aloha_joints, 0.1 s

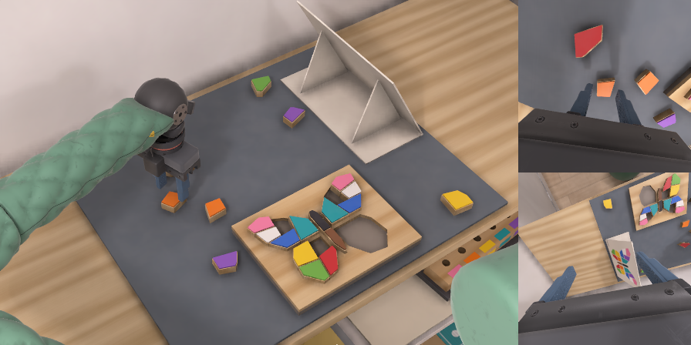R joints -19 131 32 106 129 -86 33, 666 -391 430, 0 0 -100, 0 100 0, 110. L joints 94 38 -99 101 -89 82 -1, 788 125 54, 0 0 -100, -90 -44 0, 42. Torso joints 559. Camera -70 392 1092, 59 -31 -75, -46 -89 0
[1.636, 0.666, -1.733, 1.762, -1.548, 1.439, -0.023, 0.39, -0.325, 2.288, 0.567, 1.842, 2.251, -1.508, 0.574, 1.00, 0.559]

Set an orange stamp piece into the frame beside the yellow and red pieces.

[1.629, 0.665, -1.736, 1.761, -1.556, 1.432, -0.025, 0.39, -0.326, 2.289, 0.567, 1.842, 2.251, -1.508, 0.574, 1.00, 0.559]
